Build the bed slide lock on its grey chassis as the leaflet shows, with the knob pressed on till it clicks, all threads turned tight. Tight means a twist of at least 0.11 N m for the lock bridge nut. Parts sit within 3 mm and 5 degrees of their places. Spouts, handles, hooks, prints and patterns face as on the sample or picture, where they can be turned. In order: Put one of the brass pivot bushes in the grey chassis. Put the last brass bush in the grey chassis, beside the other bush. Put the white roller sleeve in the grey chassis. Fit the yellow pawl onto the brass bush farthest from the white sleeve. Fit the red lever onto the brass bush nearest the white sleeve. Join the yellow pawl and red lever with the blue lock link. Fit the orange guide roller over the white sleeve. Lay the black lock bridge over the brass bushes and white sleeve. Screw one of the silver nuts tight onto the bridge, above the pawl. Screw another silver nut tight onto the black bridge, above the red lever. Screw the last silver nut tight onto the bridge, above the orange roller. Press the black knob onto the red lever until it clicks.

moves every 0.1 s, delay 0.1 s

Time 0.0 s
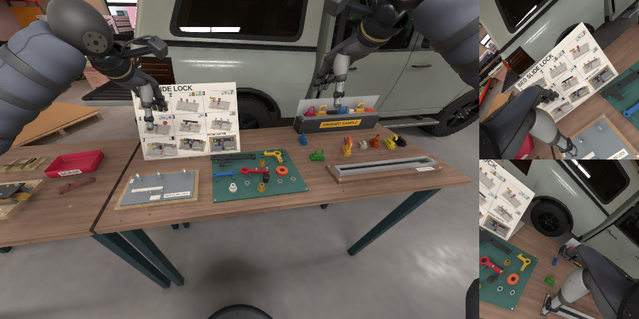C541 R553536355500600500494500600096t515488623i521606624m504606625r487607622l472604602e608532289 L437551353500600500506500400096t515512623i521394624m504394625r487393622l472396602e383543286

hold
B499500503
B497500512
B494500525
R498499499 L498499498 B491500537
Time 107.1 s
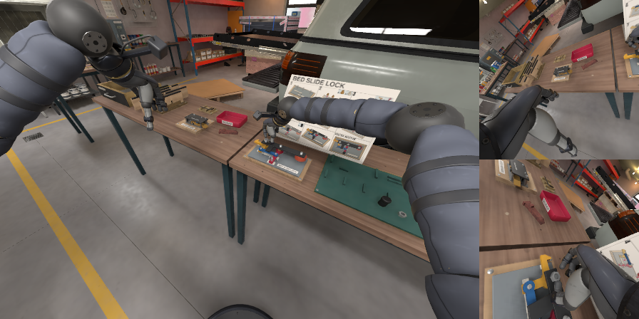C541 R527603398500600500480500598013t515526607i517566608m506543574r490540566l479539560e577537310 L437551353500600500506500400096t515512623i521394624m504394625r487393622l472396602e382543286

R486500503t503502499
R495500489
R505500474
R510499481t499500500e516490492
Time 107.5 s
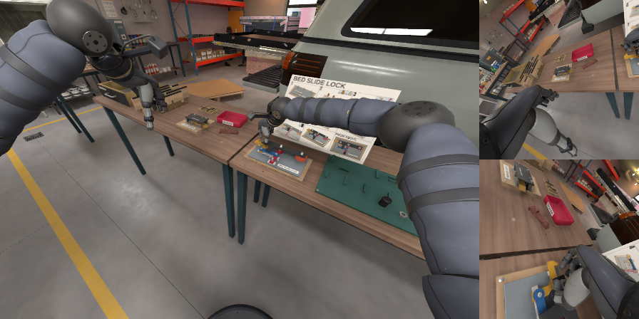C541 R523603396500600500480500598012t518527606i517566608m506543574r490540566l479539560e577536310 L437551353500600500506500400096t515512623i521394624m504394625r487393622l472396602e383543286

R509499498e504497498
R510501507
R516501506 L500502502
R520501500
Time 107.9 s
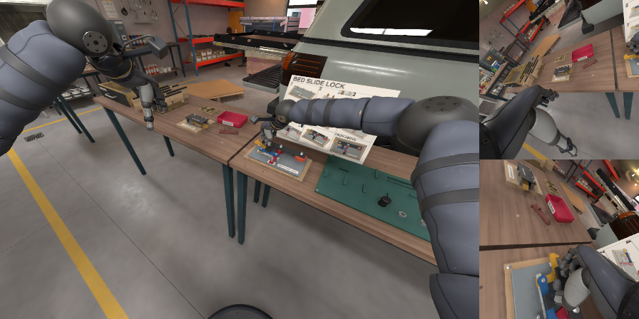C541 R525603393500600500479500598012t518528606i518567608m506543574r490540566l479539560e581534309 L437551353500600500506500400096t515512623i521394624m504394625r487393622l472396602e383543286

R517500497
R506500510
R494499525i500497499 L498499499
R489501518i500499500 L496501501
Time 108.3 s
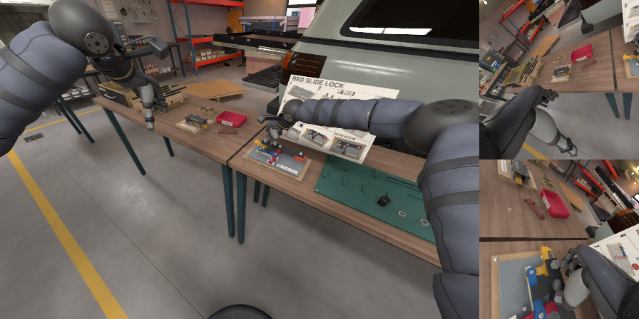C541 R530603397500600500480500598012t518527606i517567608m506543574r490540566l479539560e579538310 L437551353500600500506500400096t515512623i521394624m504394625r487393622l472396602e382543287

R490501502
R489499493i500501500
R485499494e492494501
R484499501t503501500
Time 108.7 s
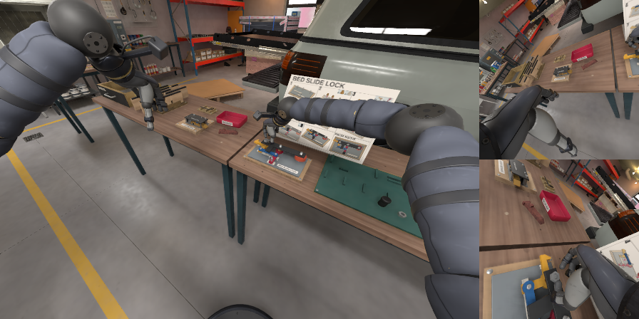C541 R526603398500600500480500598013t515527607i517566608m506543574r490540566l479539560e576537311 L437551353500600500506500400096t515512623i521394624m504394625r487393622l472396602e382543287

R486499503t503501499
R495500489
R505500475
R510499482
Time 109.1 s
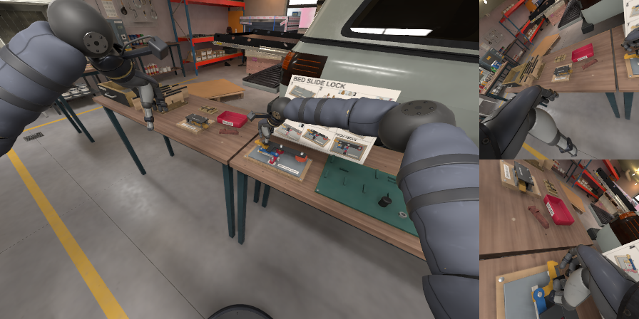C541 R523603396500600500480500598013t518527606i517567608m506543574r490540566l479539560e576536310 L437552353500600500506500400096t515512623i521394624m504394625r487393622l472396602e383543286

R509499498t499500500
R510501506i500499500
R516501505
R519501499e509496495
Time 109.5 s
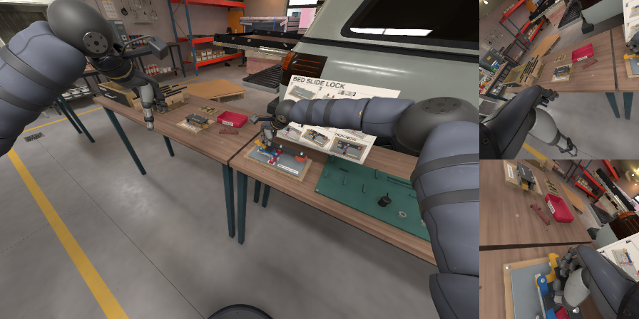C541 R526603393500600500480500598014t518527606i518568608m506543574r490540566l479539560e582535308 L437551353500600500506500400096t515512623i521394624m504394625r487393622l472396602e384543286

R515500497i500497499e507497496 L504498499
R504499510i500496498e494506504
R494500525i500496498e479512511 L498500499
R490501518i500499500e482508509
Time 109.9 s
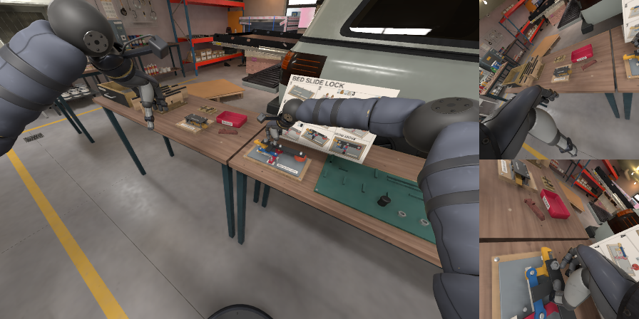C541 R530603395499600500480500598013t517527606i517567608m506543574r490540566l479539560e581535308 L437551353500600500506500400096t515512623i521394624m504394625r487393622l472396602e382543287

R491501502
R489499494i500501501 L501499499
R486499495t503501499
R489498498t503501499
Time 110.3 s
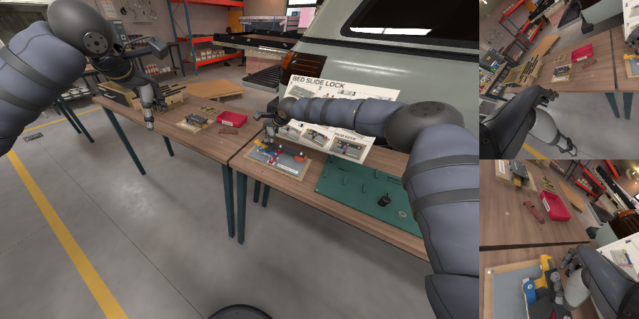C541 R527603398500600499480501598013t515526607i517566608m506543574r490540566l479539560e577537310 L437551353500600500506500400096t515512623i521394624m504394625r487393622l472396602e382543286

Rt503502499
hold
hold
R496500503
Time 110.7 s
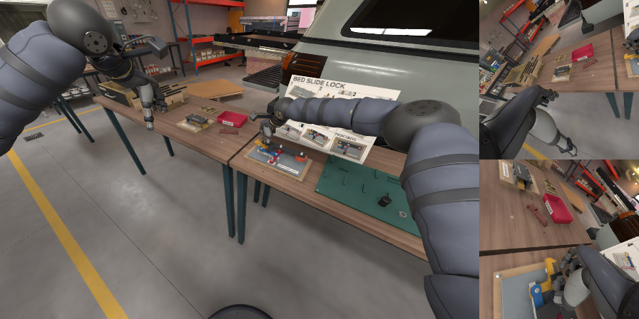C541 R524603398500600500480500598013t519526607i518566608m506543574r490540566l479539560e576536310 L437551353500600500506500400096t515512623i521394624m504394625r487393622l472396602e383543286

R492500503t499503499
R496500489
R504500474t499502499
R509499481t499499500
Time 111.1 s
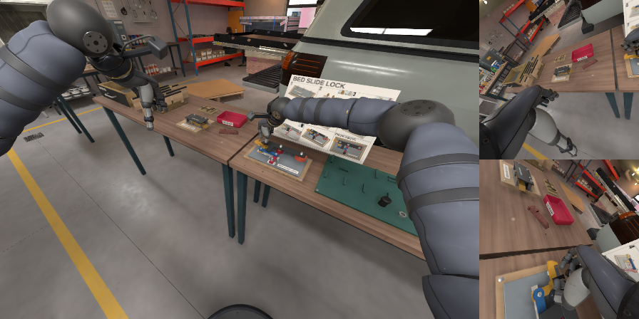C541 R522603396500600500480500598011t518528606i518566608m506543574r490540566l479539560e576536310 L437551353500600500506500400096t515512623i521394624m504394625r487393622l472396602e383543286

R510499498
R511501506e502500499
R515502507
R520501502 L502500501
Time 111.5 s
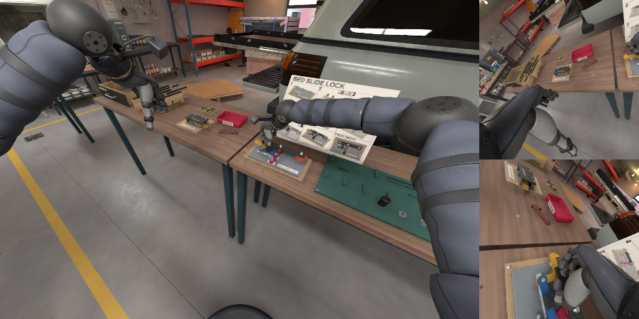C541 R525603393499600500479500598012t517528606i518566608m506543574r490540566l479539560e581534308 L437551353500600500506500400096t515512623i521394624m504394625r487393622l472396602e384543286

R521501499i499500499
R509501510i499497498
R496500524i500497499
R488500517i500499500 L496501500
